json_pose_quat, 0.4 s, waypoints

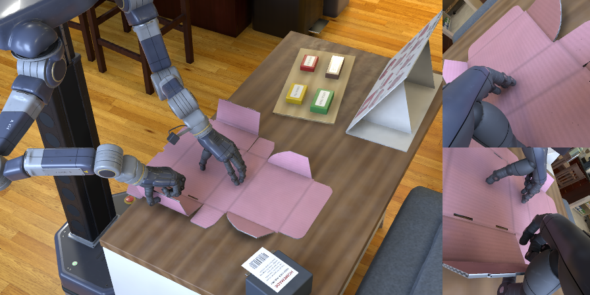R 451 -235 54, 20 -2 -98, 50 86 9, 24, tips 21 22 106, 16 77 108, 6 44 75, -10 41 64, -21 39 58. L 508 -53 14, 2 0 -100, -100 3 -2, 96, tips 14 12 122, 21 -105 124, 5 -111 124, -13 -107 122, -28 -103 103. Base. Camera 1185 -1171 1320, -38 63 -68, 88 48 -4
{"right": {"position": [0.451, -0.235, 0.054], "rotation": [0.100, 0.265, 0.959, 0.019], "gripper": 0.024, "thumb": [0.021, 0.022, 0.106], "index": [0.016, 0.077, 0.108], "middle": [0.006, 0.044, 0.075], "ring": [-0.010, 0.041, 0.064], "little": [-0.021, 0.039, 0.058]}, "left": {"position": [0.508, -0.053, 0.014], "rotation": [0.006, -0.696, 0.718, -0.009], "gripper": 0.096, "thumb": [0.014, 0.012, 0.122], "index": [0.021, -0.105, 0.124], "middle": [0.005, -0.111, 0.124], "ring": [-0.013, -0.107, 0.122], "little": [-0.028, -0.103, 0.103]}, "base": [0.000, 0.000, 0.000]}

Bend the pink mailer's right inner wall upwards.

{"right": {"position": [0.492, -0.282, 0.053], "rotation": [0.089, 0.273, 0.957, 0.026], "gripper": 0.018, "thumb": [0.021, 0.023, 0.099], "index": [0.015, 0.077, 0.108], "ring": [-0.010, 0.038, 0.066], "little": [-0.021, 0.039, 0.059]}, "left": {"position": [0.504, -0.055, 0.000], "rotation": [0.005, -0.698, 0.716, -0.007], "gripper": 0.090, "thumb": [0.027, 0.009, 0.123], "index": [0.021, -0.106, 0.124], "middle": [0.005, -0.098, 0.127], "little": [-0.028, -0.104, 0.103]}, "base": [0.000, 0.000, -0.001]}
